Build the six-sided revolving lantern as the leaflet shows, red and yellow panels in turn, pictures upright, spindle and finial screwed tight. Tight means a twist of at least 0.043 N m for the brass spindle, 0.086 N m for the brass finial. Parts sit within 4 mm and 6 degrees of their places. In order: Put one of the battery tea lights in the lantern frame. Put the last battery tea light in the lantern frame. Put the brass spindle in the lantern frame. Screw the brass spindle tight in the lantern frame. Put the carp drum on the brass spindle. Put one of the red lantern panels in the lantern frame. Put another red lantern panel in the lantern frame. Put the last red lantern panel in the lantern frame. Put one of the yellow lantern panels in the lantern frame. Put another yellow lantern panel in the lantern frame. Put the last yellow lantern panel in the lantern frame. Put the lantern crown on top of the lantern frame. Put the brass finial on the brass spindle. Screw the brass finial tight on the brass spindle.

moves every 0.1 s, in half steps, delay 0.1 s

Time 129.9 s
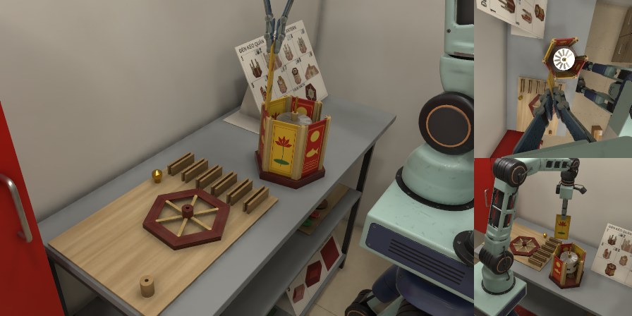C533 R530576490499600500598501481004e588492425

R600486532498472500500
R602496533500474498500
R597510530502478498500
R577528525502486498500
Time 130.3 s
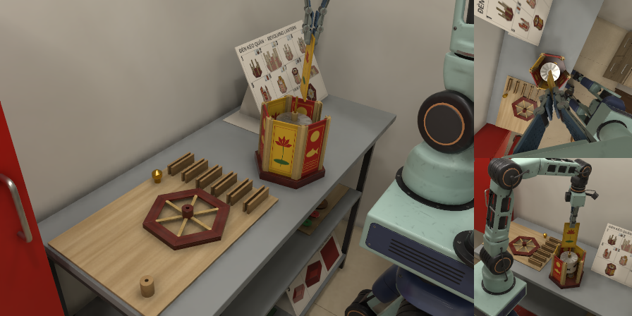C533 R552573497499600499600501503004e595490421

R554542519500494498500
R529542511
R512532504
R502516500
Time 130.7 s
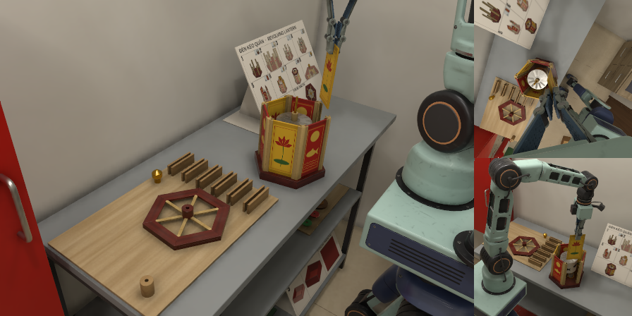C533 R565581501500600500600500509004e596490422

hold
hold
hold
R500502500
R500508500
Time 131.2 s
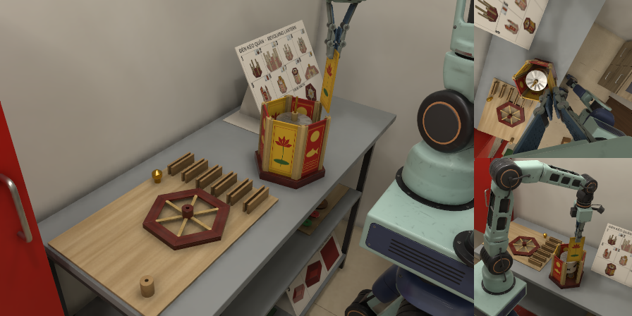C533 R565583501500600500600500509004e596490422

R500512500500498500500
R500510500
R500508500
R500506500
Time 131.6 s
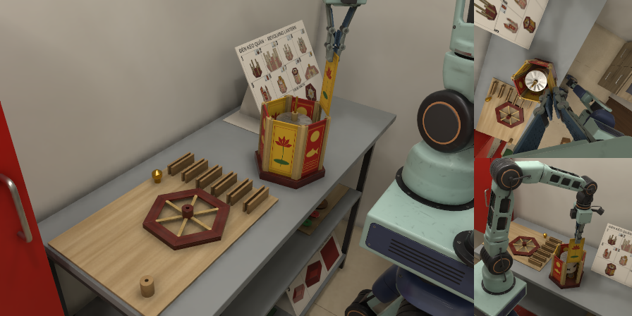C533 R565585501500600500599500510004e596490422

R500508500
R500508500
R500508500
hold
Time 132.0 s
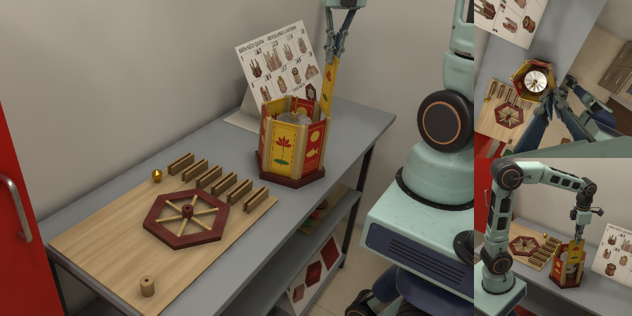C533 R565587501500600500599500510004e595490423

hold
hold
R500516498
R500534498
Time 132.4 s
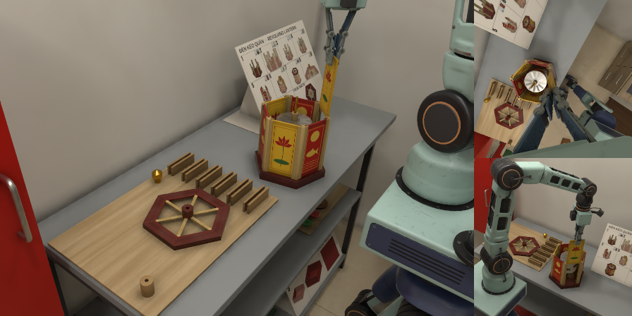C533 R565587501500600500599500510004e595490423

R500554500498500500500
R500568500
R500576500
R500576500
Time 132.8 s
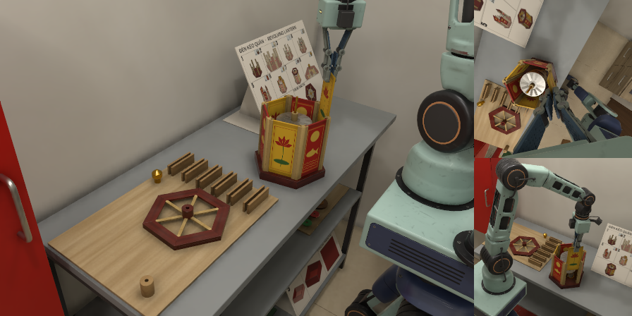C533 R565600501500600499599500510004e593491427

R500576500
R500574500
R500566500
R502556500
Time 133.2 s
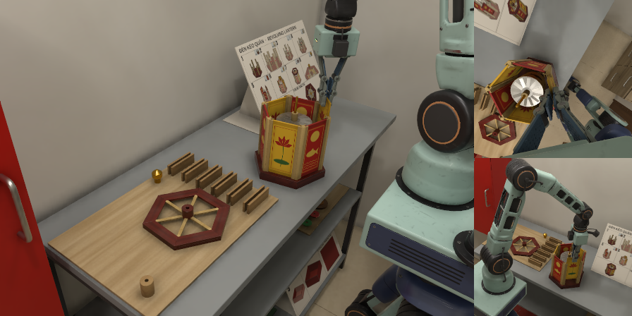C533 R565617501500600499599500510004e590494435

R502542498
R500526500
R500512500
hold
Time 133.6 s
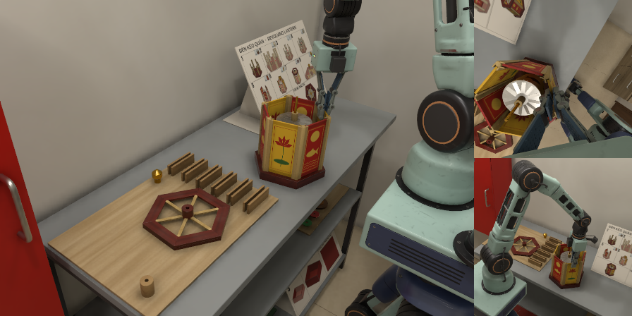C533 R565625501500600499599500511004e587496440

hold
R500500500
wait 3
R500500500500500500514
hold
hold
